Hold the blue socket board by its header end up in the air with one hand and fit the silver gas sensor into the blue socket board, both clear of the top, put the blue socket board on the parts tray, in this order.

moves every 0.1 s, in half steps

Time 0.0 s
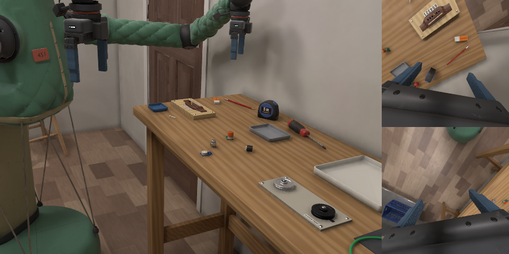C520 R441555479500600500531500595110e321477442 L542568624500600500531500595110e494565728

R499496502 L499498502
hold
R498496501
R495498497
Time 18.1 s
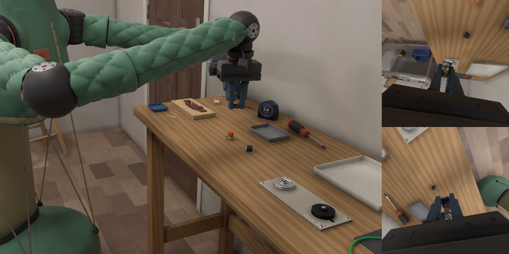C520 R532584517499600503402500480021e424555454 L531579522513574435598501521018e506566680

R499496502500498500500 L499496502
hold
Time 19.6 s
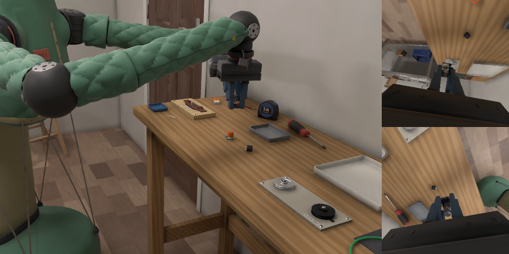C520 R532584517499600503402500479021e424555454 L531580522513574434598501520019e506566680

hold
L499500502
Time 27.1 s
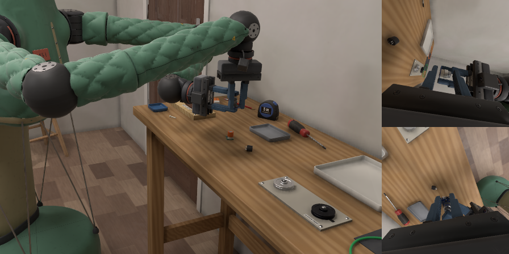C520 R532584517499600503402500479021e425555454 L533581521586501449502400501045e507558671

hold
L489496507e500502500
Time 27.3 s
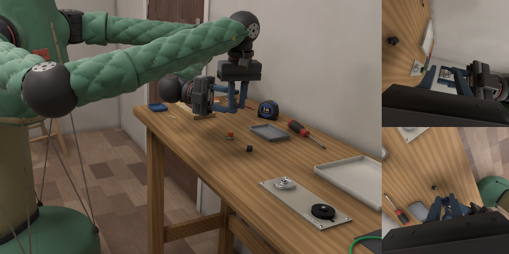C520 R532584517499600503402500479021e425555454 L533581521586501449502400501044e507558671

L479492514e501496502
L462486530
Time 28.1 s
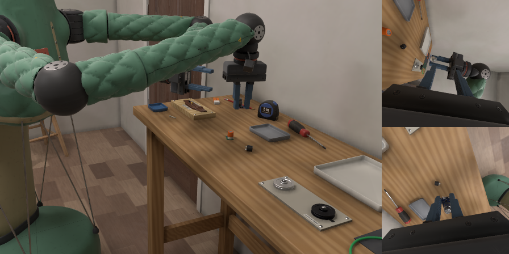C520 R538587524499600504402500479021e431556460 L515571544586501449502400501044e506551690

R574524584 L486476535
R578534591501498498500e576510594 L491488519
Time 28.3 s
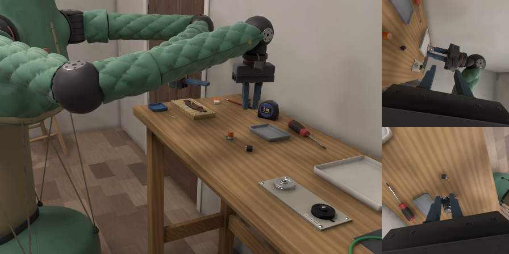C520 R546589532499600504402500479021e438557468 L513568548586502449502400501044e505550694

R578538593
R572542587499500496500
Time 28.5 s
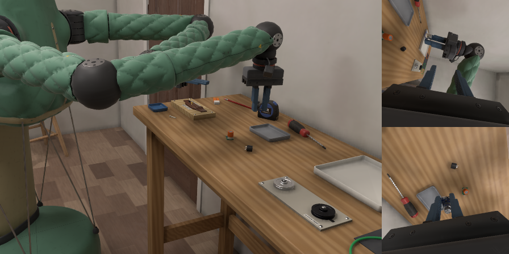C520 R554594542499600504402500478021e445557478 L513568549586502449502400501044e505550695

R569556583499500496500
R551564561
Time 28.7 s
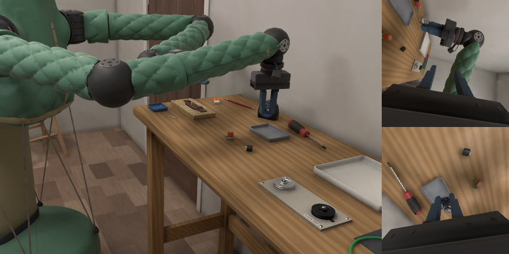C520 R562600551500600504402501478021e451559488 L513568549586502449502400501044e505550695

R531570539
R512558515
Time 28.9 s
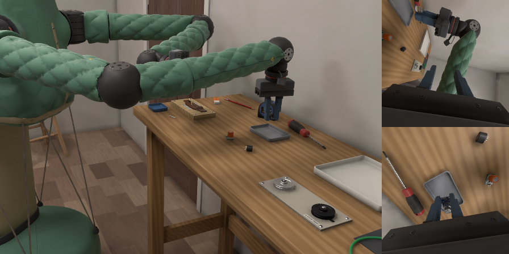C520 R566607556500600504402501478021e454563493 L513568549586501449502400501044e505550694

R503538503501500498500e507520519 L495496497
R498514499e505510513
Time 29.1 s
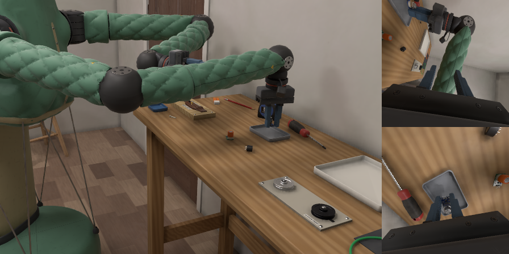C520 R566612556501600504402502478021e454565494 L513568549586502449502400501044e505550694

hold
hold
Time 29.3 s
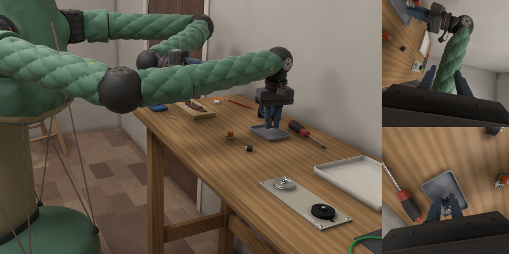C520 R566613557501600504402502478021e454565494 L513568549586501449502400501044e505549694

hold
R498498499 L498498499
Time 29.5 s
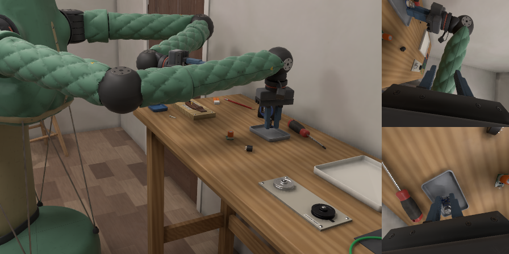C520 R566613557501600504402502478021e454565494 L513568549586501449502400501044e505550695

hold
hold
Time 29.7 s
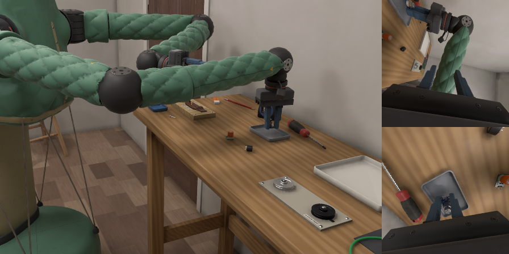C520 R566613557501600504402502478021e454565494 L513568549586501449502400501044e505550694

R495496495 L497498495
hold
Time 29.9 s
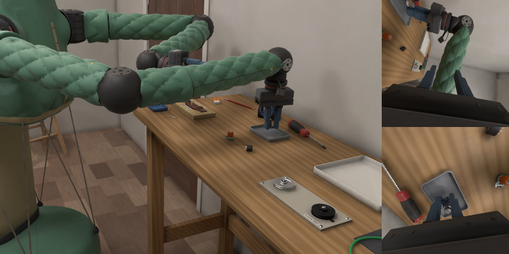C520 R566613556501600504402502478021e454565493 L513568549586501449502400501044e505550694

R497498497
L498496499
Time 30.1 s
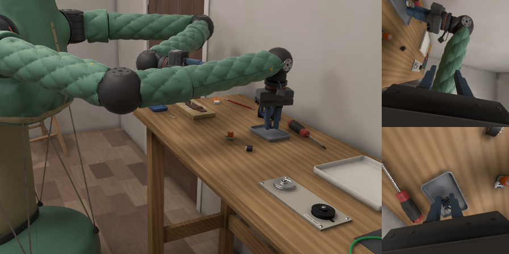C520 R566613556501600504402502478021e454565493 L513568549586501449502400501044e505550694

hold
hold
R498500499
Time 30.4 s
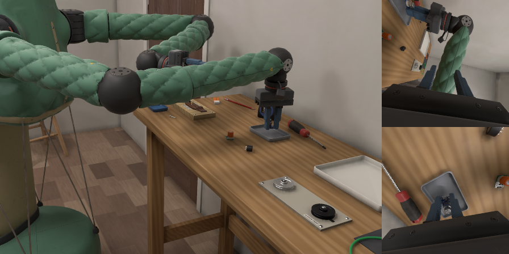C520 R566613556501600504402502478021e454565493 L513568549586501449502400501044e505550694

R498504499
R498512499500498500500
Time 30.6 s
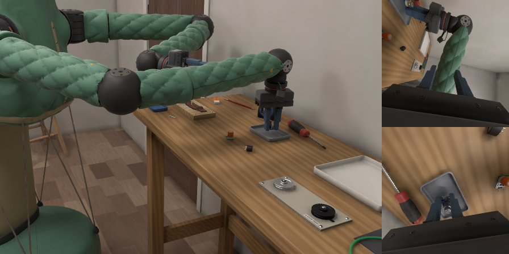C520 R566614556501600504402502478021e454566493 L513568549586501449502400501044e505550694

R498516499
R498514501
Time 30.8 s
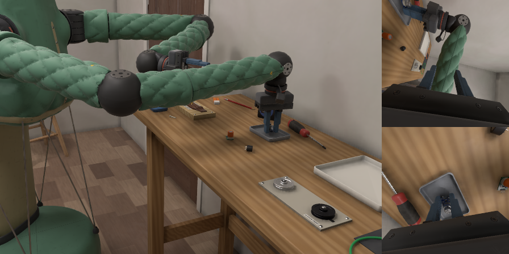C520 R566617556501600504403502478021e454567493 L513568549586501449502400501044e505550694

R498508501
R496504499
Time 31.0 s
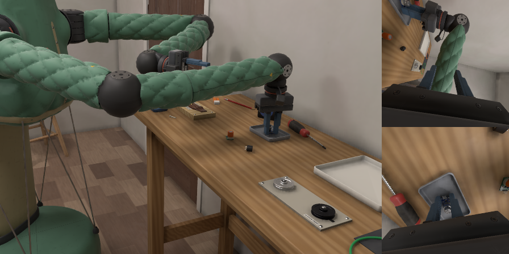C520 R566618556501600504403502478021e454568494 L513568549586501449502400501044e505550694

R496502499
R498500499
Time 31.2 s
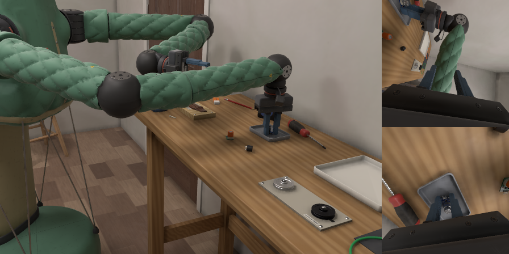C520 R566618556501600504403502477021e453568493 L513568549586501449502400501044e505550694

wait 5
R498496501
hold
hold
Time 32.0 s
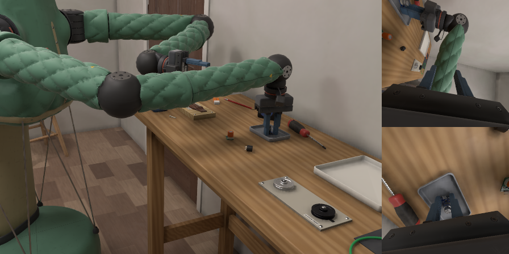C520 R566618556501600504403502477021e454568494 L513568549586501449502400501044e505550694

hold
R498496499500500500510
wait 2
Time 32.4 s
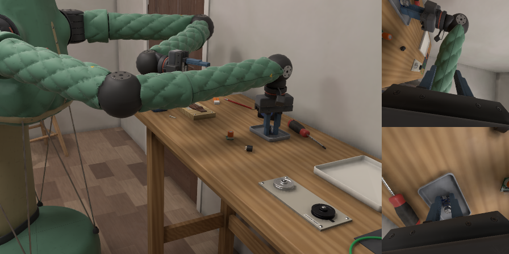C520 R566618556501600504403502478022e454568494 L513568549586501449502400501044e505550694

R496496501
hold
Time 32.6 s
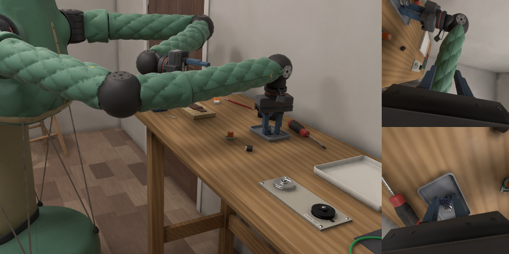C520 R566618556501600504403502477031e454568494 L513568549586501449502400501044e505550694

hold
R498492499
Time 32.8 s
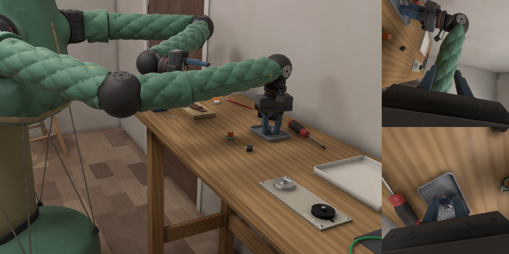C520 R566618556501600504403502477031e454568494 L513568549586501449502400501044e505550694

R498486499
R498472499499500498504
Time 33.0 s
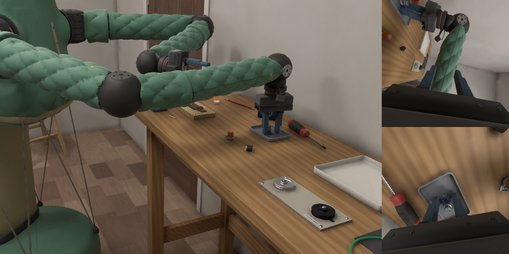C520 R566617556501600504403502477031e454568494 L513568549586501449502400501044e505550694

R498454499
R498434499500500500508
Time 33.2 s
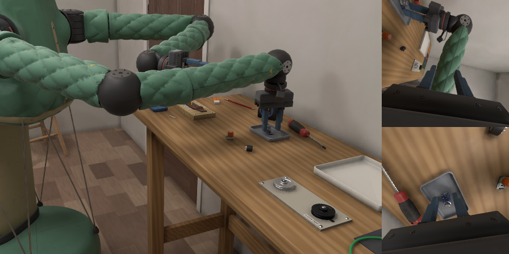C520 R566613556502600504403503477035e454566493 L513568549586501449502400501044e505550694

R498420501e510466516
R496422501e512460515
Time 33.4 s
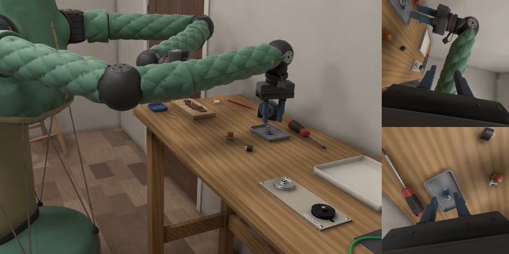C520 R566606556501600504403502477039e454562493 L513568549586501449502400501044e505550694

R498428499
R498448499
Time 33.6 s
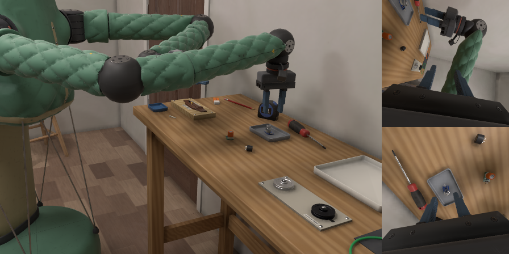C520 R566598556501600504403502477039e455557493 L513568549586501449502400501044e505550694

R498464501
R496480499
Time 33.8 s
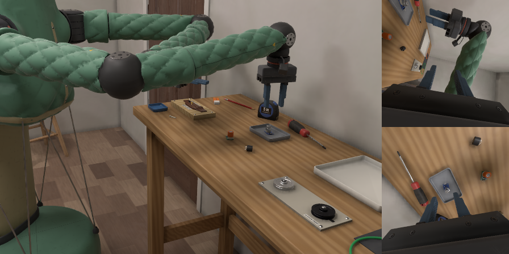C520 R566594556501600504403502477039e455555494 L513568549586501449502400501044e505550694

R498490499
hold
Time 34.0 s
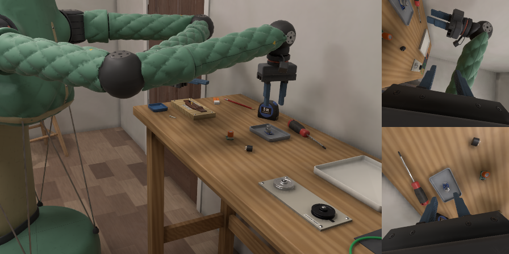C520 R566593556501600504403502477039e455555494 L513568549586501449502400501044e505550694

hold
hold
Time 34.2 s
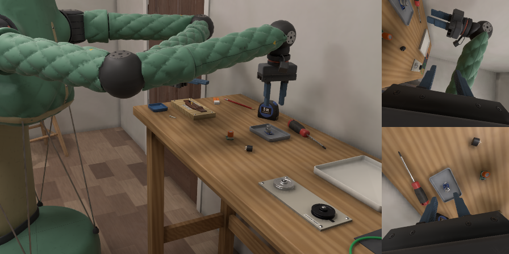C520 R566593556501600504403502477039e455555494 L513568549586501449502400501044e505550694

hold
hold
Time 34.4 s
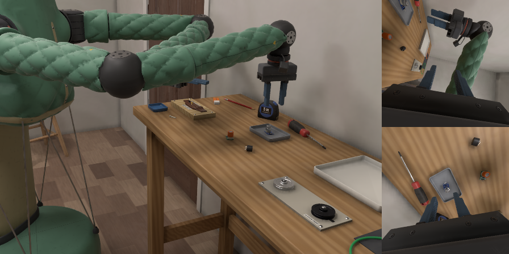C520 R566593556501600504403502477039e455555494 L513568549586501449502400501044e505550694

hold
hold
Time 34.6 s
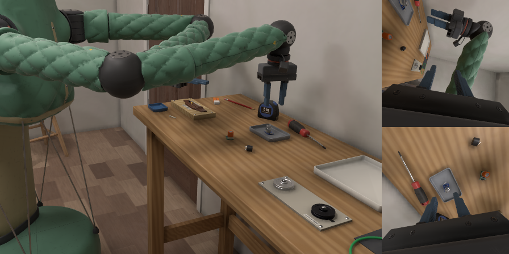C520 R566593556501600504403502477039e455555494 L513568549586501449502400501044e505550694

hold
hold
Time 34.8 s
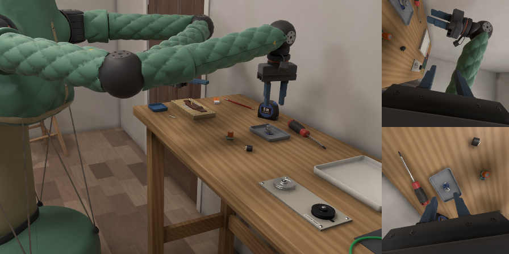C520 R566593556501600504403502477039e455555494 L513568549586501449502400501044e505550694

done
